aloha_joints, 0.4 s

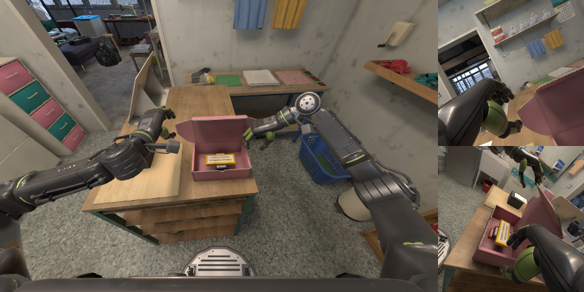R joints 53 39 -40 90 96 -84 -43, 481 -140 136, -7 14 -99, 14 98 13, 40, tips 15 19 124, 24 74 125, 6 74 125, -10 41 61, -22 40 55. L joints 56 57 -63 140 2 -75 87, 491 163 235, 65 -19 -74, -76 -11 -64, 47, tips 15 -16 124, 21 -78 126, 4 -78 125, -12 -78 122, -27 -80 109. Torso joints 446. Base. Head 0 48. Camera 102 1 563, 67 0 -75, 0 -100 0
[0.969, 1.000, -1.098, 2.439, 0.034, -1.313, 1.520, 0.49, 0.015, -0.016, 0.124, 0.021, -0.078, 0.126, 0.004, -0.078, 0.125, -0.012, -0.078, 0.122, -0.027, -0.080, 0.109, 0.929, 0.679, -0.698, 1.579, 1.668, -1.461, -0.742, 0.42, 0.015, 0.019, 0.124, 0.024, 0.074, 0.125, 0.006, 0.074, 0.125, -0.010, 0.041, 0.061, -0.022, 0.040, 0.055, 0.446, 0.000, 0.000, 0.000, 0.000, 0.838]

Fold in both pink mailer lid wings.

[0.973, 1.244, -0.981, 2.271, 0.569, -0.887, 1.588, 0.49, 0.015, -0.016, 0.124, 0.021, -0.078, 0.126, 0.004, -0.078, 0.125, -0.012, -0.079, 0.121, -0.028, -0.081, 0.109, 0.895, 0.791, -0.613, 1.571, 1.718, -1.375, -0.425, 0.42, 0.015, 0.019, 0.124, 0.024, 0.074, 0.125, 0.006, 0.074, 0.125, -0.010, 0.041, 0.064, -0.022, 0.040, 0.058, 0.445, 0.000, 0.000, 0.000, 0.000, 0.838]
